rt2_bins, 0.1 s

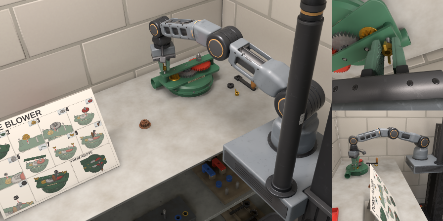R 685 118 147, 0 -1 -100, 33 94 -1, 17. Base. Camera -552 787 1015, 69 -37 -62, -52 -85 -7

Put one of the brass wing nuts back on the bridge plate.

0 128 129 127 128 128 128 255 128 128 128
